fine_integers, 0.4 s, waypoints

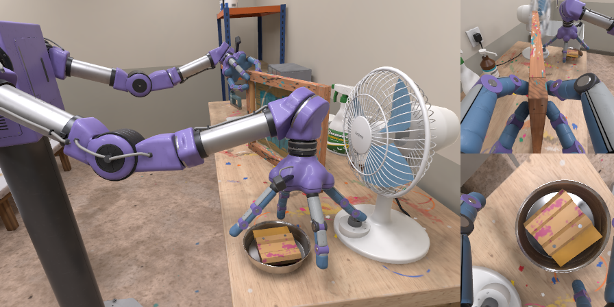R 682 -557 57, -11 -19 -97, 10 97 -20, 195, tips 0 -110 179, 145 0 158, 0 109 179, -155 -1 148. L 806 51 290, 12 -93 -34, -67 -33 66, 32, tips 0 26 176, 26 0 176, 1 -26 176, -25 2 176. Camera 409 -1011 485, 24 88 -40, 96 -29 -6
68154,-55677,5674,-1638,-30180,3028,19540,0,-10984,17914,14541,-31,15818,-36,10915,17935,-15473,-98,14823,80603,5144,29001,18593,-6315,6135,3243,0,2645,17636,2623,-40,17610,114,-2558,17610,-2498,162,17613

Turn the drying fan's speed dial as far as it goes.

69478,-56604,7390,-1187,-29969,3006,19540,0,-11065,17870,14641,-34,15751,-37,10951,17922,-14673,481,15423,80576,5292,28904,18590,-6329,6136,1740,100,1641,17070,1618,941,17050,-864,-1748,17201,-1707,-824,17222
